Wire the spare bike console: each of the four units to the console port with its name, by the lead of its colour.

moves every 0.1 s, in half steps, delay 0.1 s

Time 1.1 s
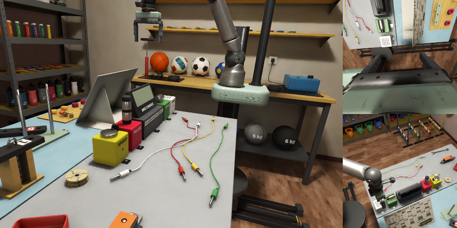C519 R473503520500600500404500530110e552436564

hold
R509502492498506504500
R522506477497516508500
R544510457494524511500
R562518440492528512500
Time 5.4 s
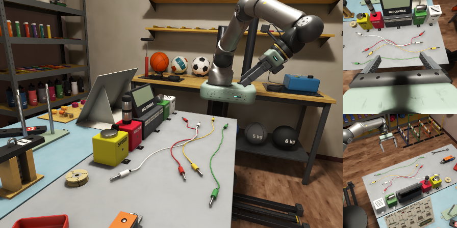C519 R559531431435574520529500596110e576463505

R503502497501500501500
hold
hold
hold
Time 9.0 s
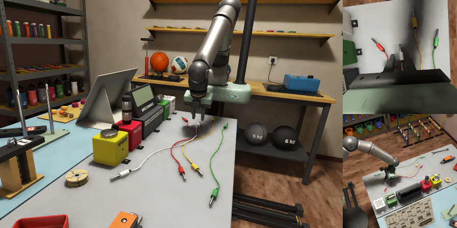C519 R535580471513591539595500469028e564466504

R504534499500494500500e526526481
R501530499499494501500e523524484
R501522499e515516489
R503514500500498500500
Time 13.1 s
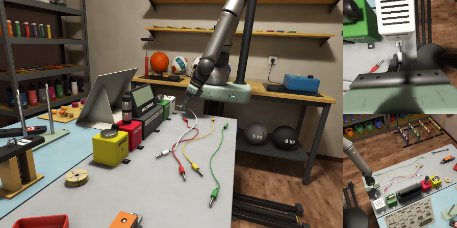C519 R521580509462592512529500596012e577445523

R496502501495500483500
R493500501494500481500
R494498500494500481500
R490498501
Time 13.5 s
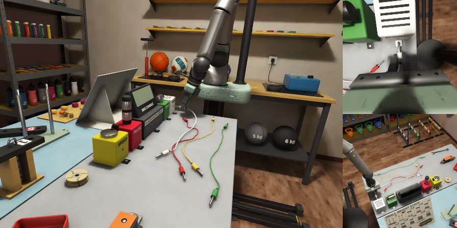C519 R520580509474596508529500596012e563441529

R486500505499500496500
R486500505
R481500506
R477500507
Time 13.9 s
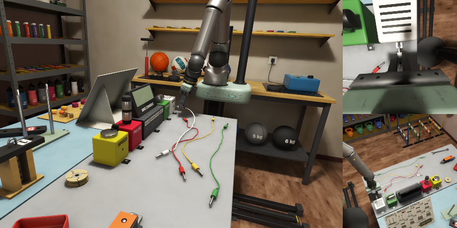C519 R516580510476597508529500596012e559441530

R477502507
R478502509500502503500
R477502510501502504500
R475502512504502504500e493504495
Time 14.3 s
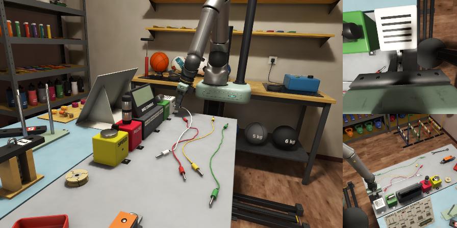C519 R513580511475597507529500596012e557441530

R472502514504504504500
R472502514
R471502516
R468502516
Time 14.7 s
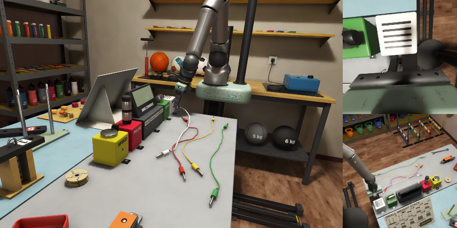C519 R511580511475597508529500596012e554441532

R465502515
hold
hold
R477502510501502504500
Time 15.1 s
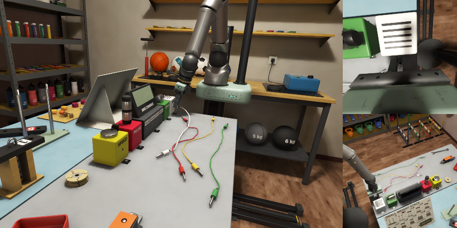C519 R511580511476597508529499596012e553441532

R490502504500500503500
R496502501
R500502500501500501500
R501500499
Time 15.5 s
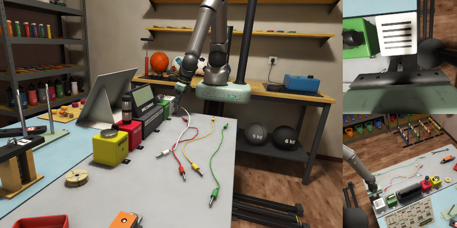C519 R511580511476597507529500596012e554441532

R500500500501500501515
hold
hold
hold
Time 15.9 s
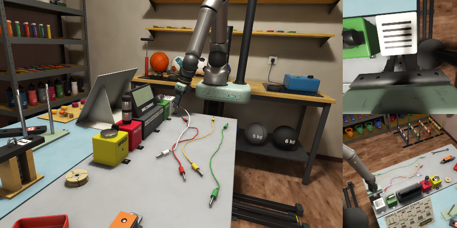C519 R511580511475597508529499596027e555441531

hold
hold
R504484499
R505468493500498500500
R501460469499488501500
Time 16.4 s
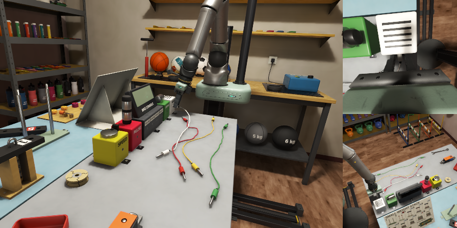C519 R512577511475597508529499596027e556439534

R497462440499478501500
R492476418500474503500
R489492405498474504500
R489502399498474504500
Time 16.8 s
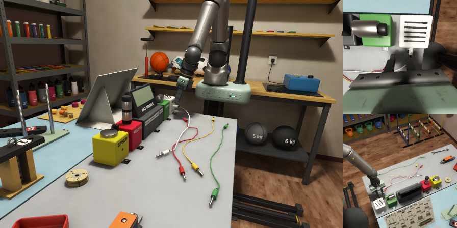C519 R511571497473596503513501599027e557439533

R487504400498474504500
R487506400498472504500e480530464
R487506400498472504500
R487504400498474504500
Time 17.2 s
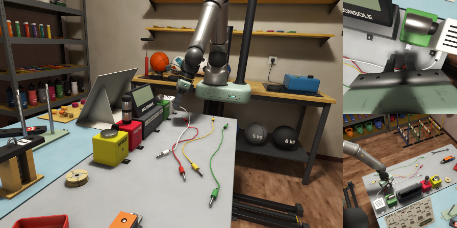C519 R508572474470595497492501600027e553446525

R489506399498474504500
R487506400497474503500
R487504400497474503500
R487504400498474504500
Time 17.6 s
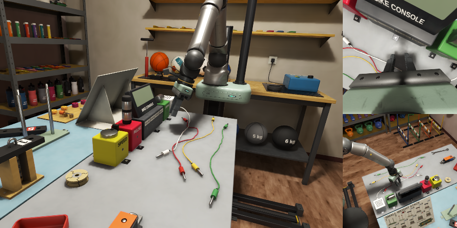C519 R505573452469594489473502596027e549455516

R489506399497472506500
R490508400496472504500
R489508402498474504500e469560466
R489512399498474504500
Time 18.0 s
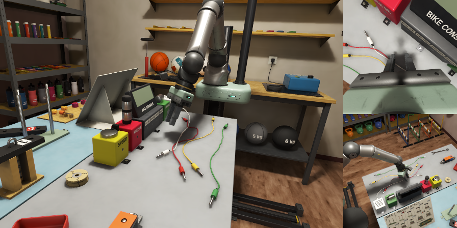C519 R503574430469593482453502588027e543467508

R489516402497474503500
R492518415497472503500
R492518429497472506500
R495512447497474506500
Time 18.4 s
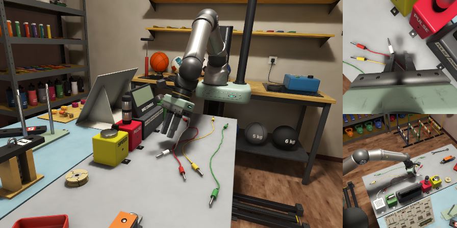C519 R500578408471592474434501575027e538483501

R499508466498476504500
R499504484499486501500
hold
hold
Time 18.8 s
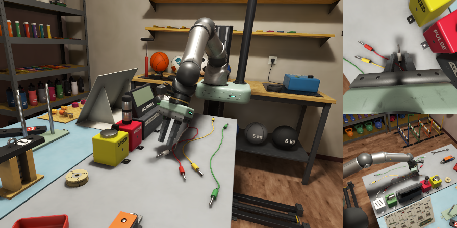C519 R500580403473592470426500568027e537487500

R499498501
R499502501500500500495
R501514501500498500500
R504530502
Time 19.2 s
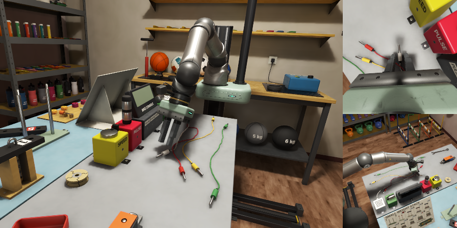C519 R500580403473591470426500567022e537488500

R504536502
R503534503499498501500
R501524501
R503512500
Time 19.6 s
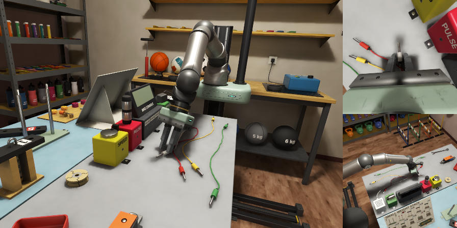C519 R501587404473591469425500566022e537491499

hold
hold
R499500499500500500478
hold
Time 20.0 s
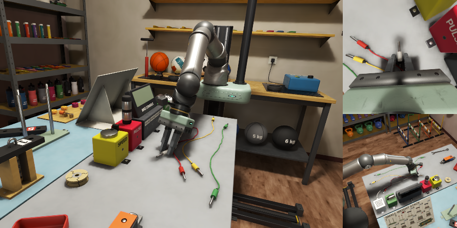C519 R501588404473591469425500566019e537491499

hold
hold
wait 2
R501484504
R500468508500502500500
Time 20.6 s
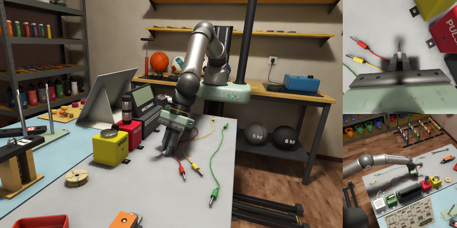C519 R501588404473591469425500566012e537490499

R498456513500512500500
R501458518501524499500
R503462524500532500500
R501468534500534500500
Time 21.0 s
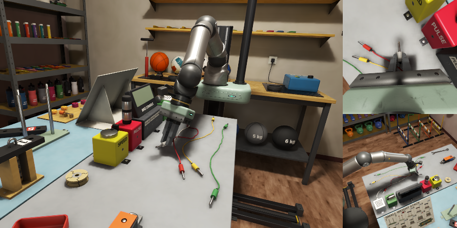C519 R501579407470591473434501575012e541482501

R501476540500534500500
R502482544501534501500
R504488545503534500500
R504492545501536499500e518476508
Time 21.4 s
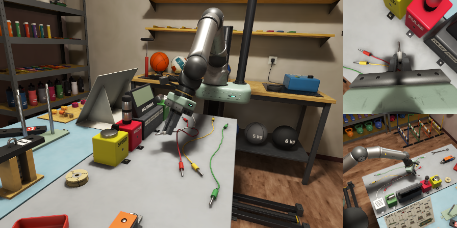C519 R502574416463591482456500590012e547474502

R504496548500536500500e517478506
R504500548500534500500
R504502548500534500500
R499502547501534501500
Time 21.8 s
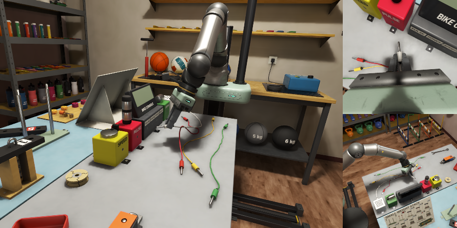C519 R502573428460591493485501599012e551470504

R501506545503534500500
R498512545501534499500
R494518544500534500500
R490522536500534500500
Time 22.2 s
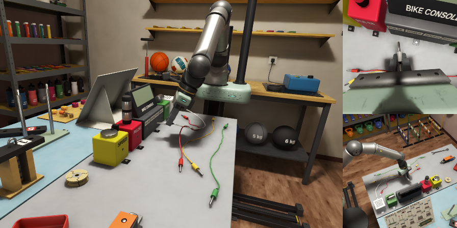C519 R502575437459591503508500600012e554469503

R491524522500530500500
R490520509500526500500
R494510503500514500500
hold
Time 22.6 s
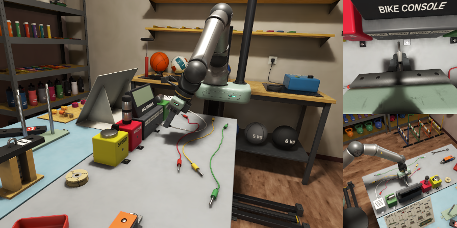C519 R500580441461591512529500596012e554473501

R500500500500500500500
hold
hold
R496500501500502500500
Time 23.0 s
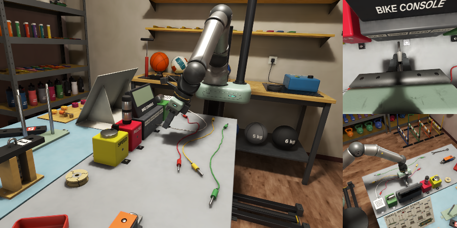C519 R500580441461591512529500596012e554473501

R490500504
R486500505
R484498504
R483500505
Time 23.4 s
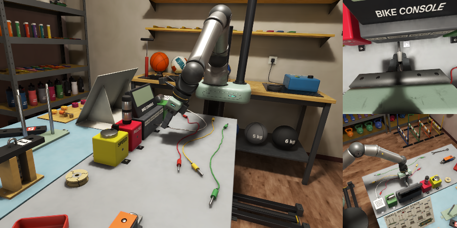C519 R498580442461591512530500595012e552474501

R480500508
R477500507
R474502507
R476500509501502504500
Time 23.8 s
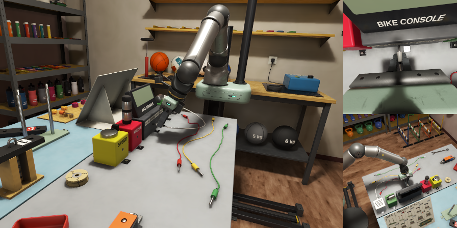C519 R493580444461591512530500595012e550474502

R473500512
R470500514503502506500
R464500517503502506500
R465498515503502506500
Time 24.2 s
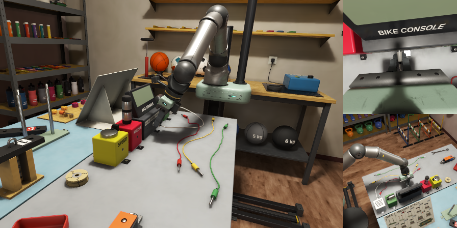C519 R490580445460591513531500595012e549474502

R458498519
R452500519504504507500
R449500522
hold
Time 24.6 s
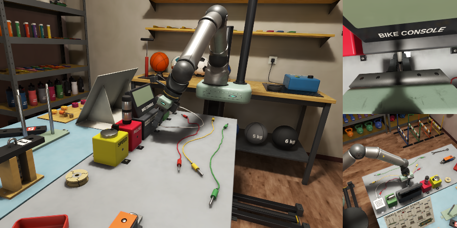C519 R490580445461591513530500595012e548474502

R448500520
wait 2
R467500514500502506500
R484500506499500501500
R494502503
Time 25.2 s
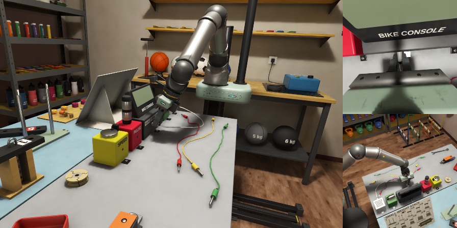C519 R490580445462592512530500595012e548473502

R500502500
R500502500
R500502500501500501515
hold
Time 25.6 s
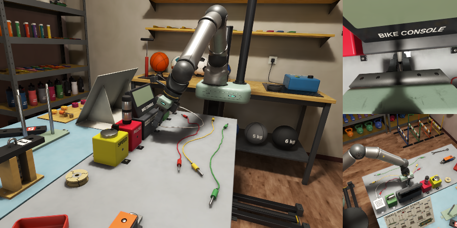C519 R490580445461591512531500595023e549474502

hold
hold
hold
hold
